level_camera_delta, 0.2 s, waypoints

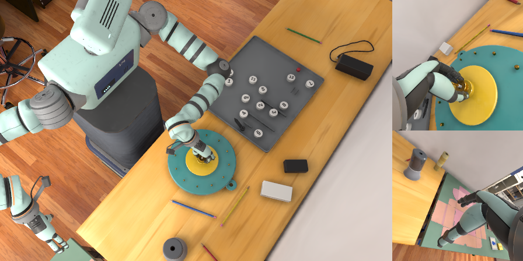R -387 936 83, 1 100 0, 54 0 -84, 81, tips 13 -10 103, 18 89 104, 3 90 105. L 31 1138 368, -1 100 -1, -92 0 39, 24, tips 12 -20 105, 20 -56 106, 5 -57 105. Base. Camera 1198, 1 92 39, 100 -1 0

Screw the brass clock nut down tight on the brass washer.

R500500500 L501500500501491499485t500500499i500501499m500503500 B500500500
